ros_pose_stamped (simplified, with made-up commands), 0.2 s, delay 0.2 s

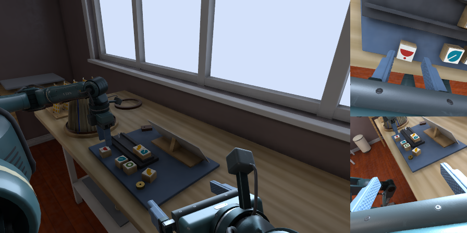R 332 -307 224, 27 88 -40, 95 -31 -2, 110. L 418 209 81, 1 -1 -100, -2 -100 1, 49. Base. Camera 128 -500 502, 62 67 -41, 74 -68 0
right_pose: {position: {x: 0.3320, y: -0.3068, z: 0.2239}, orientation: {x: -0.679, y: -0.487, z: -0.439, w: 0.330}}
right_gripper: {position: 0.1100}
left_pose: {position: {x: 0.4176, y: 0.2092, z: 0.0813}, orientation: {x: 1.000, y: -0.012, z: 0.004, w: 0.004}}
left_gripper: {position: 0.0489}
base: {forward: 0.0000, left: 0.0000, turn_left: 0.000}

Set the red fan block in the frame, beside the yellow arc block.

right_pose: {position: {x: 0.3319, y: -0.3069, z: 0.2235}, orientation: {x: -0.679, y: -0.487, z: -0.439, w: 0.330}}
left_pose: {position: {x: 0.4157, y: 0.2117, z: 0.0797}, orientation: {x: 0.975, y: 0.221, z: -0.005, w: -0.003}}
left_gripper: {position: 0.0494}
base: {forward: -0.0002, left: 0.0000, turn_left: 0.000}
